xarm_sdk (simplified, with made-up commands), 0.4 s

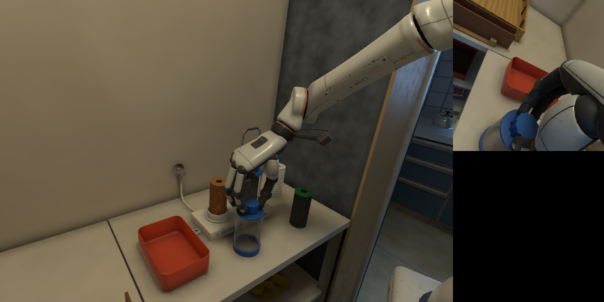R 529 -36 953, -1 1 -100, 57 82 0, 34, tips 21 37 176, 33 92 178, 9 94 178, -15 61 79, -31 59 72. Base. Camera 271 488 1326, 51 -78 -37, -82 -57 6
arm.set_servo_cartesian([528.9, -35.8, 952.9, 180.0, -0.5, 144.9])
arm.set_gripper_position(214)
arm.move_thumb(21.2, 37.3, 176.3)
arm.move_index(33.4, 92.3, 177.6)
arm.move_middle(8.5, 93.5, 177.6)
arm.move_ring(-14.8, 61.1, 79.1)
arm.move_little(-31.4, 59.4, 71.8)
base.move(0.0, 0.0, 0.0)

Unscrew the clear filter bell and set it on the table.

arm.set_servo_cartesian([528.3, -35.7, 950.2, 179.9, -0.4, 144.4])
arm.set_gripper_position(130)
arm.move_thumb(22.3, 37.3, 176.3)
arm.move_index(33.4, 91.3, 177.6)
arm.move_middle(8.5, 92.4, 177.6)
arm.move_ring(-14.3, 60.8, 79.4)
arm.move_little(-31.4, 59.3, 72.8)
base.move(-0.1, -0.1, 0.0)
